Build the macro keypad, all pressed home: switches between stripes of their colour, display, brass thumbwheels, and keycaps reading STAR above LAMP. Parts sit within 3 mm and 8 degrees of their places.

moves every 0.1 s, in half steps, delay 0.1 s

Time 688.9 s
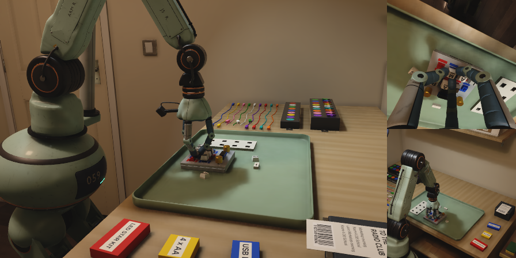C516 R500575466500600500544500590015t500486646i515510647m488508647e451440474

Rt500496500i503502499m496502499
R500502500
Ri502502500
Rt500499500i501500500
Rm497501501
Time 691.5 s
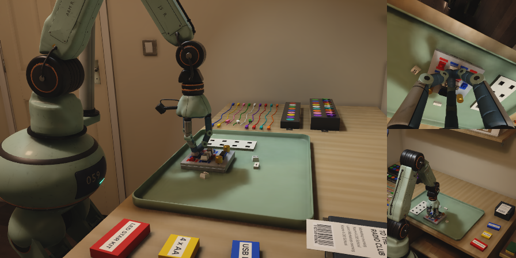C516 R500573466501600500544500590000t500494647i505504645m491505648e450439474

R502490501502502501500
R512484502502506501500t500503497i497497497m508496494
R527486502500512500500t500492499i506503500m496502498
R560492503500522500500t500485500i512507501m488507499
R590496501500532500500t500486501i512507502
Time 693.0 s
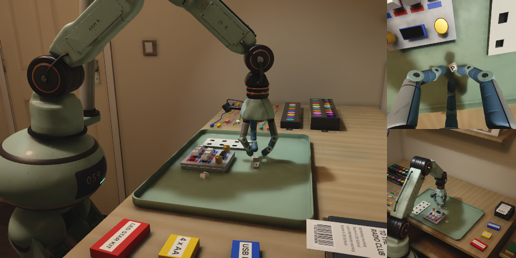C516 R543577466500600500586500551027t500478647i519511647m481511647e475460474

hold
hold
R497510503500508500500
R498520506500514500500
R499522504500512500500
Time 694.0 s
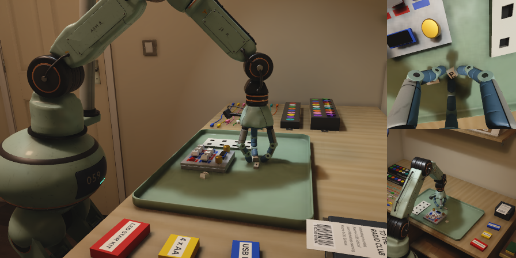C516 R542582467500600500590500544026t500479647i518511647m481511647e477463474

Rt500506499i494497499m504497500
Rt500506499i495497499m504497500
Rt500502499i497498499m501499499
Rt500504498i494496497m506497497
Rt500505497i492495495m508496495
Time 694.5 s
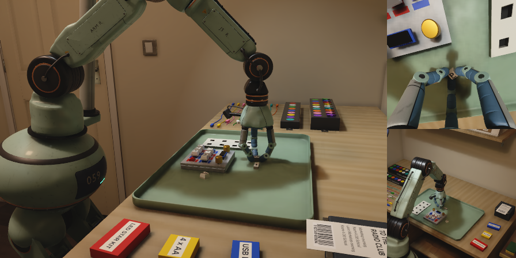C516 R542582467500600500590500545016t500486647i514509648m485509647e477463474

hold
hold
Ri493497497m506496497
R500494500
R500484500
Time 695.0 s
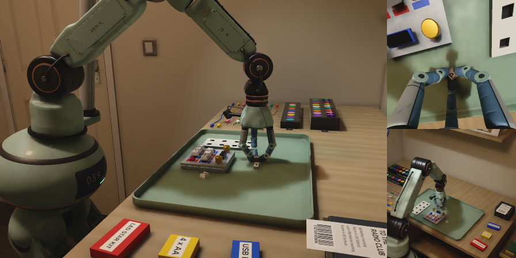C516 R542582467500600500590500545015t500486646i514507646m486509646e477463474

R500462500
R497446500500504500500
R491450498500518500500
R484466497500536500500
R475482495500558500500
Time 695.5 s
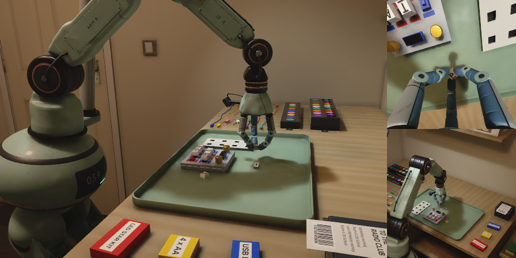C516 R542572467500600500592500539015t500486646i514508647m485509646e472457474

R465494495500576500500
R458500494500588500500
R457500493500592500500
R458500491500596500500i492498497
R457500493500596500500
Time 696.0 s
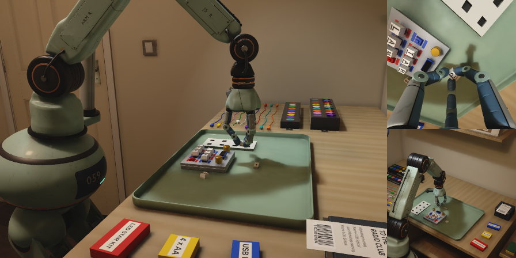C516 R532570465500600500595500469015t500486646i514508647m485509646e466451474

R457500493500598500500
R457502493500598500500
R457500493500596500500
R457500493500594500500
R457500493500596500500
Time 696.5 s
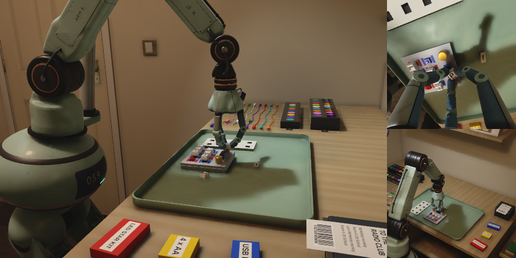C516 R520570464500600500532500405015t500486646i513508647m485509646e459446473

R457500493500596500500
R457500493502596501500
R458500494500596500500
R457500493500596500500
R457500493500594500500
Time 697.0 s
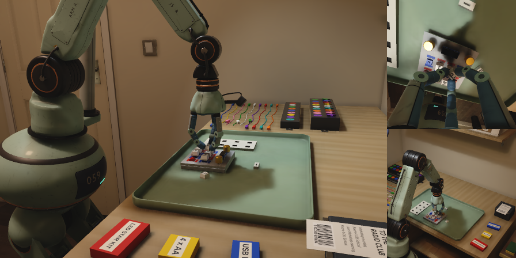C516 R508570462500600500444500417015t500486646i513508647m485509646e452441473

R461502494500586500500
R467504496500574500500
R477506497500552500500
R487504497500532500500
R494502501502514501500
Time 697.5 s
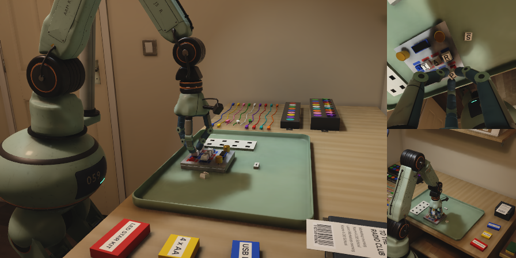C516 R498570460501600500403501476015t500486646i513508647m485509646e447438473

hold
R500500500499500502500
hold
hold
R501506498500514500500t500506498i491495496m509496496
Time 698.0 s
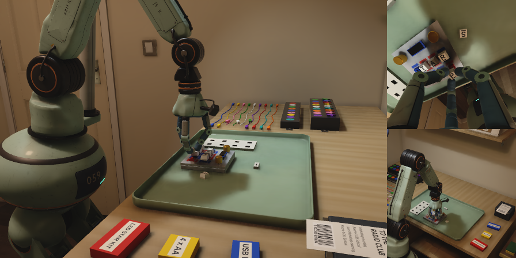C516 R497571460500600500402500482015t500486646i513508647m485509646e447438473

R503512497500528500500t500507496i489494494m511494494
R501512498500522500500t500508496
R500512500500510500500
R500510500
R500506500
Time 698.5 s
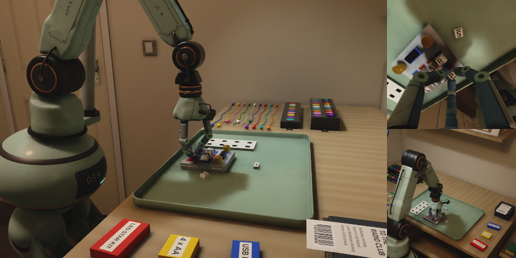C516 R498573460500600500400500497014t500487646i513508646m485509646e449439472

R500506500
R500506500t500505498i491496496m508495496
R500504500t500502499i497499499m503498499
Rt500499500i501501500m499501500
Rt500497500i503502500m497502500
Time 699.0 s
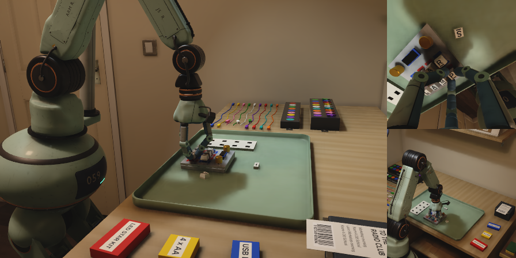C516 R498575460500600500400500497015t500486646i513508647m485509646e450440472

Rt500496500i504502500m496502500
Rm497502500
Rt500496500
Rt500497500m501500500
Ri501501500m501499500
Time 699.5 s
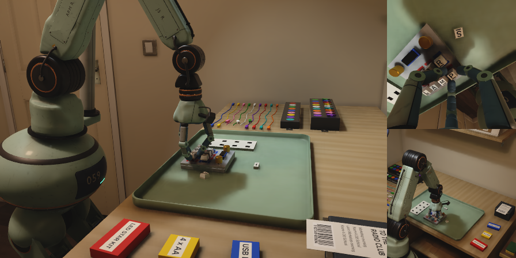C516 R497575460500600500400500497025t500481646i518510647m481511646e450440472

R500496500t500498500
R500492500
R498484499t500498501
R498478499t500503501i495497500m503498501
R498482499
R498490499t500505500m504498500
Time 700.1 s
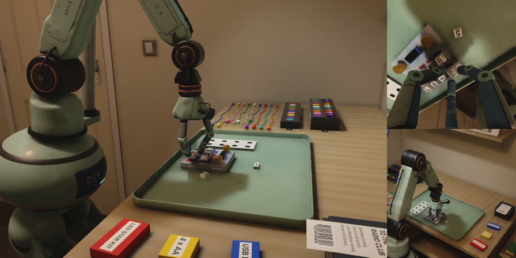C516 R497572460500600500400500497025t500479647i518510647m482510646e448439472

Rt500506500i495497500m505497500
Rt500506500i495497500m505497500
R500506500t500506500i495497500m505497500
R500510500t500506500i495497500m505497500
R500510500t500506500i495497500m505497500
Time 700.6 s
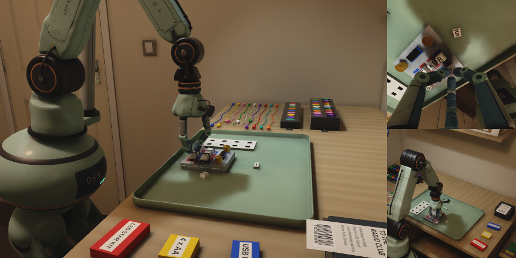C516 R497571460500600500400500497008t500488647i510506647m489506647e447438473

R500510500t500506499i495497499m505497499
R500512500t500502499i498499499m502499499
R500514500t500505497i494496496m505497497
R500518500t500508496i490494494m508495495
R500520500t500510495i487492492m511494494
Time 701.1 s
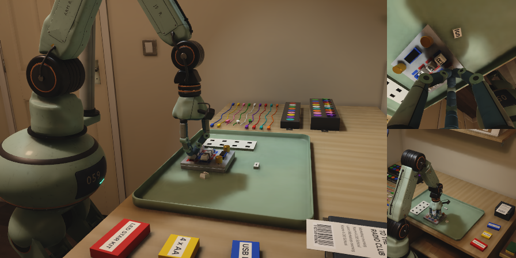C516 R497572460500600500400500497000t500492647i507504647m493504646e448439472

R499520502
R499520502
hold
hold
R499504502
R499488502502498501500t500509495i488492493m509495495
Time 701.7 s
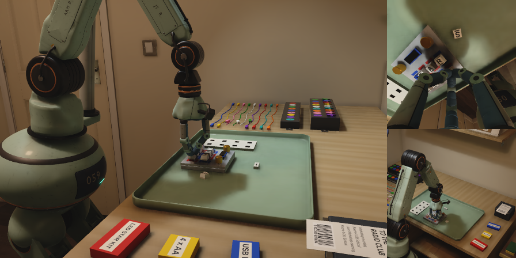C516 R497572460500600500400500497000t500492647i507504647m495503645e449439472

R500484500500490500500t500504497i493496495m504498497
R502486494500476500500t500494499i504502499m495503500
R507492485500454500500t500487500i511506500m489507501
R511496478500432500500i511506500m489507501
R513498472500414500500
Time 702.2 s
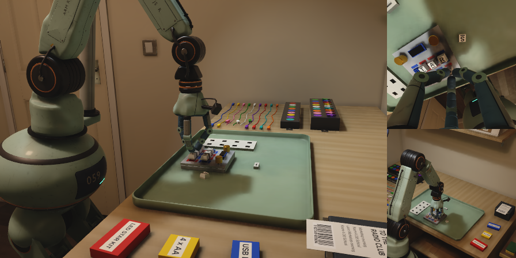C516 R498570457500600500404500471011t500485646i511506646m489507646e447438472

R514500470500404500500
R514500467500400500500t500499500
R514500467500396500500
R514502467500398500500
R514504470500400500500
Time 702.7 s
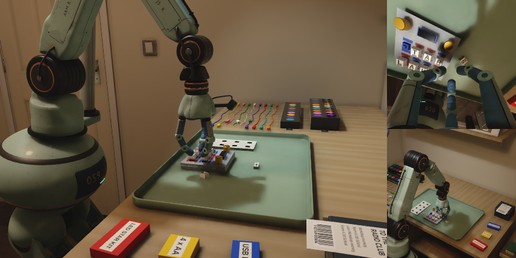C516 R502569449500600500466500406024t500480646i518510646m483510646e449440469

R513516472500408500500
R512528476500422500500
R510530482498444499500
R503526490498466499500
R501514496500484500500
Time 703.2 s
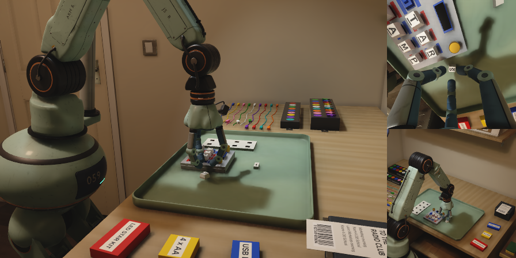C516 R505575442500600500535500406024t500480646i518510646m483510646e454444465

R501504498
hold
hold
hold
R499510502
R499518502
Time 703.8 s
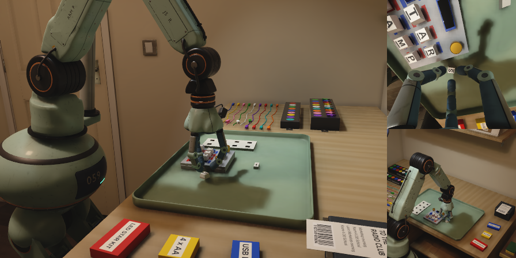C516 R505576442500600500539500408024t500480646i518510646m483510646e456445464

R500522500500498500500
R500520500
R500514500
R500510500t500505500i496498500m503498500
hold
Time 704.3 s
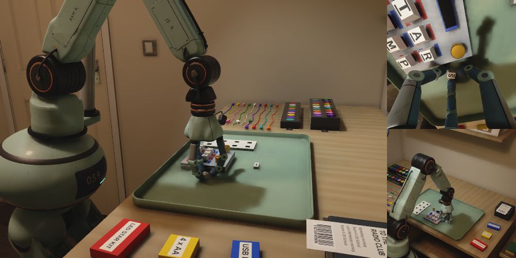C516 R505581442500600500539500408024t500480646i518510646m483510646e459448463

Rt500505500m503498500
Rt500505500i496498500m504498500
Rt500501500i499500500m501500500
Rt500503498i495497498m505497498
Rt500505497i493496496m507496496
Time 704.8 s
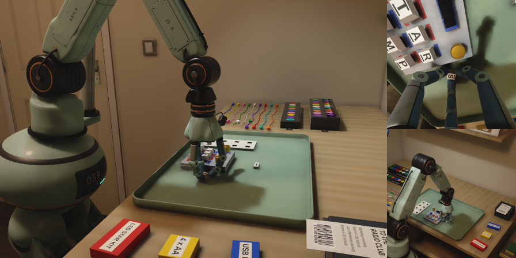C516 R505582442500600500539500408017t500484647i515509647m485509647e459448463

hold
Rt500506498i492495496m507496497
R500494500
R500484500
R499462502
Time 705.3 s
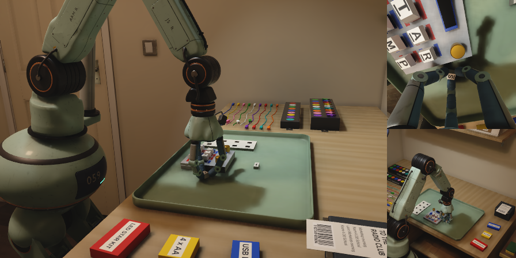C516 R505581442500600500539500408015t500486646i514508646m486508646e459448463

R499444502500496500500
R501448506500482500500
R503466513499466502500
R505484519499444502500
R505496525500424500500
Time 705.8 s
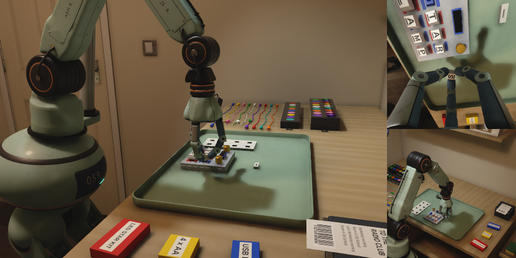C516 R505570444500600499556499417015t500486647i514508646m486508646e452442466

R507500529502410501500
R506500531502406501500
R507500532500404500500i493496497m508497497
R507500532500404500500
R506500533500402500500
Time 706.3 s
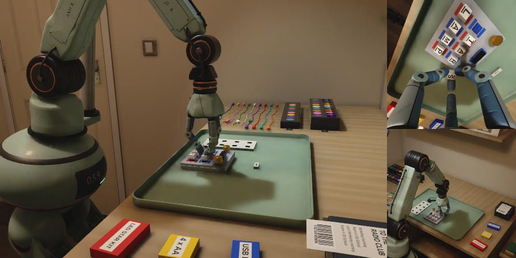C516 R507569452500600500599500489015t500486647i514508646m486508647e452442469

R506500531502404501500
R507500532502404501500
R507500532500404500500
R506500531500404500500
R506500531500404500500
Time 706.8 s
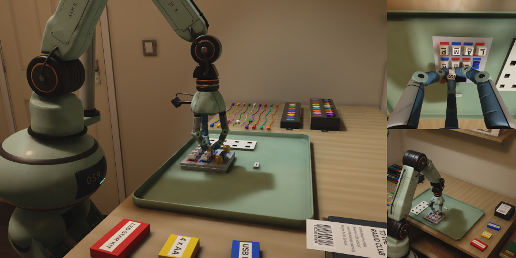C516 R509569461500600500569500573015t500486646i514508647m486508647e453441473

R507500532500402500500
R507500532500402500500
R507500532500404500500
R506500531502404501500
R506502528502412501500
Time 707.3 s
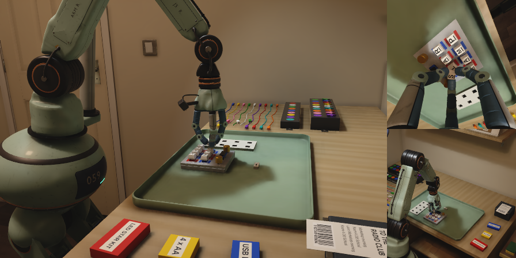C516 R511569470500600500483500599015t500486646i514508647m486508647e454442476

R505506525500426500500
R503506518500448500500
R501504511500468500500
hold
R500500500501496498500
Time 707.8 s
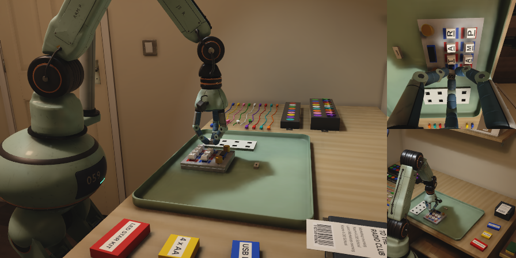C516 R512570475500600500436500577015t500486646i514508647m486508647e455442478

hold
hold
hold
R500508500499486502500t500507497i489493494m511495494
R500514500499474502500i488493494m512495494
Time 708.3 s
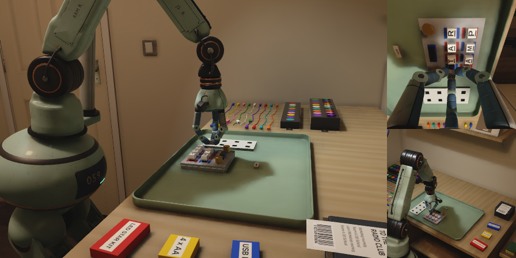C516 R512571475500600500434500575015t500486646i514508647m486508647e455442478

R501514498499480502500
R501512498500490500500t500508496
R500510500
R500506500
R500506500
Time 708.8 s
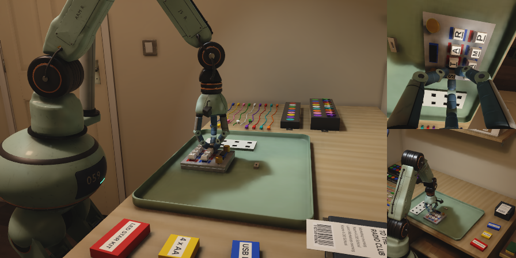C516 R512574475500600500425500566014t500486646i514508647m487508646e457444478

R500508500t500506498i491495496m509496496
Rt500502500i497498499m503499499
Rt500499500i501500500m499500500
R500502500t500497500i503501500m497502500
Rt500495500i504502500m496502500
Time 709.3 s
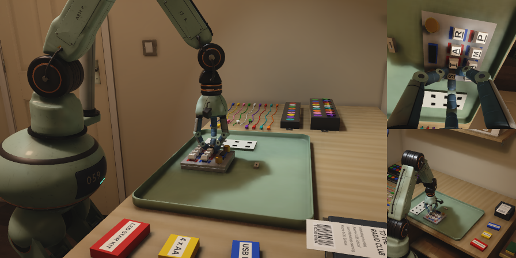C516 R512575475500600500425500566017t500485647i515509647m485509647e458444478

Rt500496500i504502500
Rm498501500
hold
hold
R500496500
R500490503
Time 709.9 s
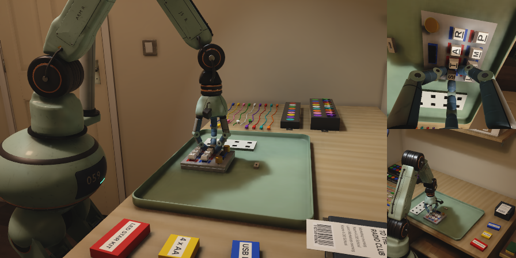C516 R512575475500600500425500566025t500481647i518511647m482511647e458444478

R500484503t500499500
R499480502t500505500i495497500m504497500
R500484500
R502490501t500505500m504497500
Rt500505500i495497500m504497500
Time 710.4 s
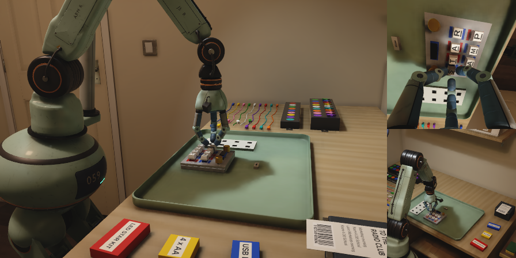C516 R512571475500600500425500566017t500485647i515509647m485509647e456443478

Rt500505500i495497500m504498500
R500504500t500505500i495497500m505498500
R500508500t500506500i495497500m505498500
R500510500t500505500i495497500m505497500
R500512500t500505500i495497500m505497500
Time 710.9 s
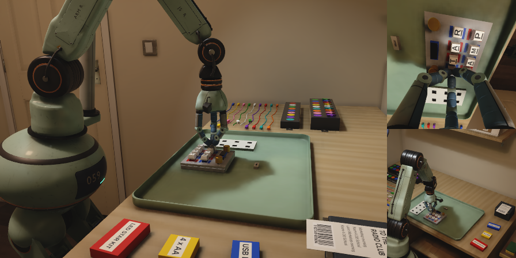C516 R512572475500600500425500566003t500492647i509505647m491506647e456443478

R500512500i495497500m505497500
R500516500t500504498i496497497m504497497
R500520500t500506496i492495494m508495494
R500524500t500510494i488493491m512493491
R499524502
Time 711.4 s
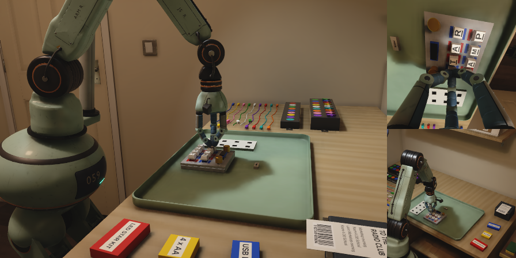C516 R512572475500600499425501566000t500494646i506505646m492506647e457443478

Rt500508496i490493494
R497522500
hold
R497520500
R497506500
R497490500
R497478500
R498472499t500507497i491493495m509494495
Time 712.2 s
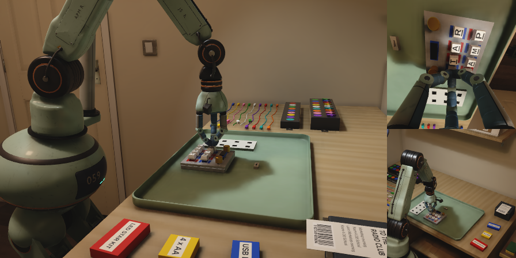C516 R512572475500600500425500566000t500495646i506505646m493505646e456443478

R494472498t500488504i507503503m493503503
R488466496t500456508i540522508m461522508
R476456491t500433503i562535501m439535501
R467446486t500441498i557533497m444532497
R463442485t500460492i535520492m465520492
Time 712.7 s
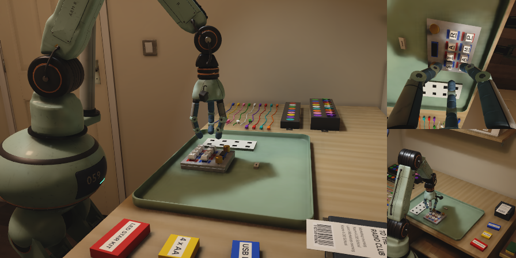C516 R509562474500600500425500566068t500457654i536521654m464521655e448438478

R463444485
R467450486
R470458489
R481470492t500501500
R489482494t500501500
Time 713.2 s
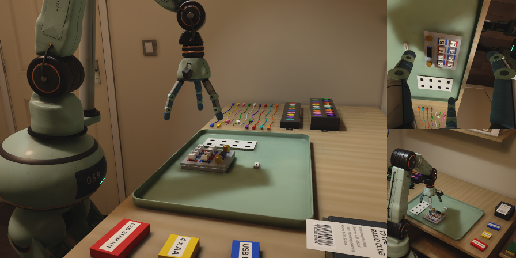C516 R500548471500600500425500566142t500417647i571541647m429541647e432431478

R495492496
R500498500
hold
hold
hold
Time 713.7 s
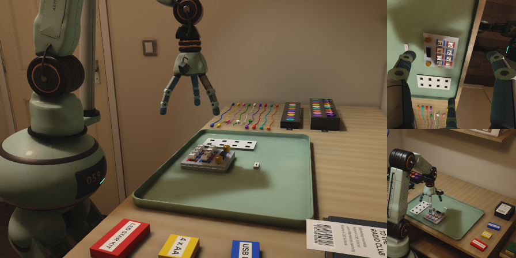C516 R499545470500600500425500566142t500418647i571541647m429541647e430431479

hold
hold
hold
hold
hold
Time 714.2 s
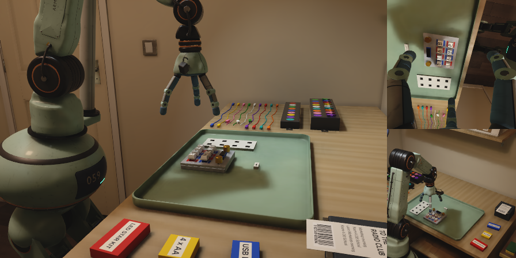C516 R499545470500600500425500566142t500418647i571541647m429541647e430431478

hold
